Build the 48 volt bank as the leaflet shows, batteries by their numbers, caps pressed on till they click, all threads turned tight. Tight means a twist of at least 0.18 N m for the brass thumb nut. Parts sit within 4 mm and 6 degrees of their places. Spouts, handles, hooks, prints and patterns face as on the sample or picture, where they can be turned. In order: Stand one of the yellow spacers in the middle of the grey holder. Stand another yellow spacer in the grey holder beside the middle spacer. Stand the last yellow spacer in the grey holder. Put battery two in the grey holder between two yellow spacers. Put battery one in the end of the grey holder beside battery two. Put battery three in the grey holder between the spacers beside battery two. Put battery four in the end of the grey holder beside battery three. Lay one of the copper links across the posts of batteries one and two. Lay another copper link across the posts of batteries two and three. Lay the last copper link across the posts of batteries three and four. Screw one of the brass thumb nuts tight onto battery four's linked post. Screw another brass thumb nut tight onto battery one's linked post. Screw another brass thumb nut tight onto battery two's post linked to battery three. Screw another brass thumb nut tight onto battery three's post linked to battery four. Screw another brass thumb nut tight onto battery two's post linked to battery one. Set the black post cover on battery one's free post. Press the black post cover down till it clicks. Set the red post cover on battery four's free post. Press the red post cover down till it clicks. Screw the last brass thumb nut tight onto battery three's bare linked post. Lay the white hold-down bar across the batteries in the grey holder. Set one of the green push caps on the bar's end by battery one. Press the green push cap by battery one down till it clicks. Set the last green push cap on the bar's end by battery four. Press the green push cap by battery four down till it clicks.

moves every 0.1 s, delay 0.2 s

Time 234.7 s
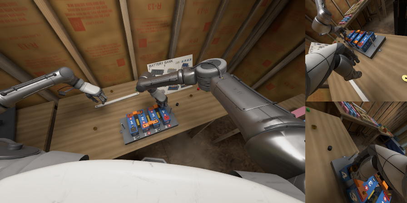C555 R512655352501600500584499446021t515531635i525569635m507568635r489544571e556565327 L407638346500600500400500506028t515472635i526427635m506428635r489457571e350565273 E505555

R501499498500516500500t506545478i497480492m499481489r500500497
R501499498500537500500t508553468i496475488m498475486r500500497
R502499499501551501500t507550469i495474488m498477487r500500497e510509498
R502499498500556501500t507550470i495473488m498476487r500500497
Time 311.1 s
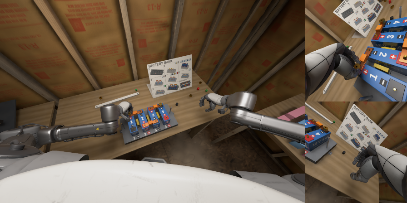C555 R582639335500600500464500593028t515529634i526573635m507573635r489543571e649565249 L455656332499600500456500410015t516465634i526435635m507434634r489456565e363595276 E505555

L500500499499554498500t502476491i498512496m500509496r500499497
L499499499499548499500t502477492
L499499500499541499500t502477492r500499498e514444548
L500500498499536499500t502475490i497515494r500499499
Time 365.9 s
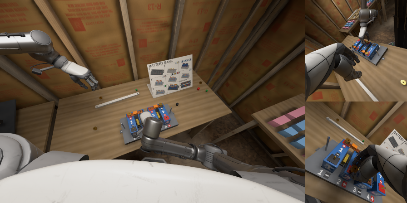C555 R484655313500600500467500594029t515528634i526573635m507573634r489544566e571636262 L407604346501600500400501506028t515471634i526427636m507428635r489457571e353519278 E505555

R501493499500459500500
R502497500500449500500r500500501e549461549
R502498500500445501500
R502499499499444501500
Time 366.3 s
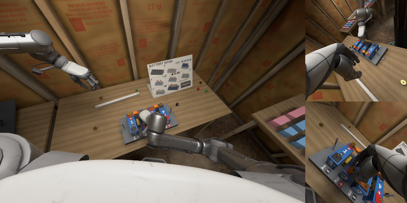C555 R484652313501600500429501570028t515529634i526573635m507573635r489543571e585626276 L407604347501600500400501506028t515471634i526427636m507428635r489457571e353519278 E505555

R501499499499445501500
R501498499499445501500
R501498500498445501500e488433559
R501498500498445500500e473445549
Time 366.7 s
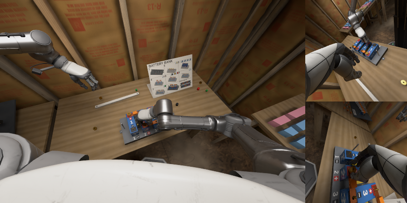C555 R484652312501600502400501498028t515529634i526572635m507573635r489543571e594600301 L407604346501600500400501506028t515471634i526427636m507428635r489457571e352519277 E505555

R501498499499445500500
R500498499499445500500
R500498499499445500500
R500498498499444499500
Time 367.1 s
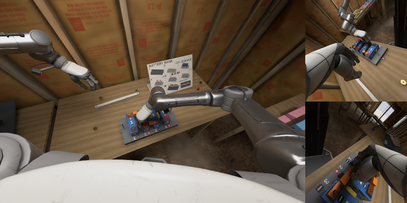C555 R484652313500600502424501435028t515529634i526572635m507573635r489543571e585585315 L407603346501600499400501506028t515471634i526427636m507428635r489457571e353519277 E505555

R501498498499444499500
R501498498499444499500
R501499498500445499500
R500502499501452499500
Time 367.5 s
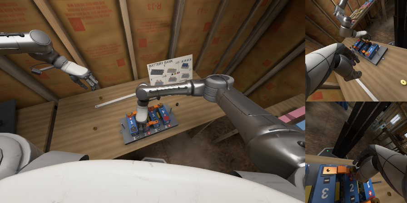C555 R484652313499600500503500400028t515529634i526572635m507573635r489543571e560577323 L407603346501600500400501506028t515471634i526427636m507428635r489457571e353519277 E505555

R500508499501465499500
R501510499500480499500t500502500i500497500m500497500e478499498
R502507499500491499500t501504500i500495500m500495500
Rm500495500
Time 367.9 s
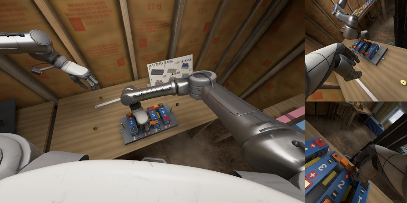C555 R484654312499600499559500419028t515529634i526572635m507573635r489543571e547576323 L408603346501600500400501506028t515471634i526427636m507428635r489457571e353519277 E505555

Rt501504500i500495500m500495500
Rt501508498i499496499m500496499
Rt503530489i497486495m499487494r500501497
R500499499501513500500t506547475i496477490m498478488r500500497
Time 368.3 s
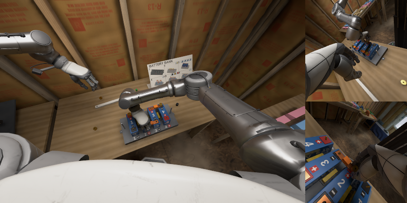C555 R484655312500600499563500422020t515532634i526567636m507568636r489543571e546575323 L408604346501600500400501506028t515471634i526427636m507428635r489457571e353519277 E505555

R501499499501535500500t507548473i496476489m499477487r500500497
R501499498500551501500t505542478i496477490m501481490r500500497
R502499497499557501500t505541478i496475489r500500497e548513495
R501499497500558501500t505543476i497473488m505482491r500500497
